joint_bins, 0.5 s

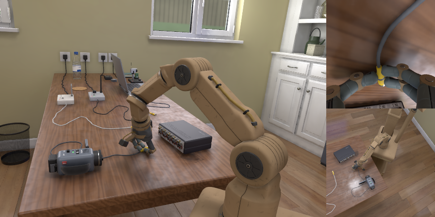R joints 20 45 82 -41 50 2, 428 -210 1, 10 -37 -92, 95 -23 19, 5, tips 0 -10 107, 10 7 108, -10 10 109. Torso joints 249. Camera 63 483 402, 38 -88 -30, -91 -41 6

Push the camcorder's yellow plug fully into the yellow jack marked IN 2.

128 119 129 126 133 134 0 128 127 129 128 129 129 128 129 129 128
